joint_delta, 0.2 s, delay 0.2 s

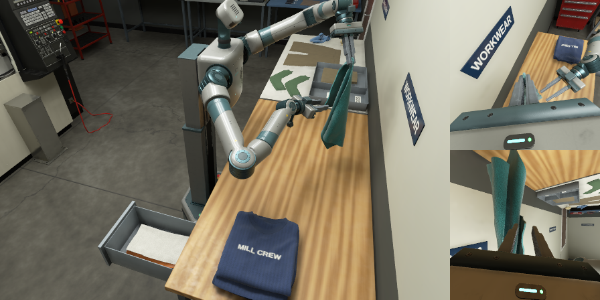R joints 58 55 -60 137 42 -39 47, 572 -70 1186, 59 76 -27, -76 63 14, 38. L joints 113 25 -78 90 106 -69 -172, 652 -47 1405, 31 -59 -74, -89 -46 0, 5. Torso joints 788. Base. Camera 528 -1406 1941, -25 73 -63, 95 31 -2

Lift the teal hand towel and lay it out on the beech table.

R495438498467461465511500 L500500501500501500499498 B500500500
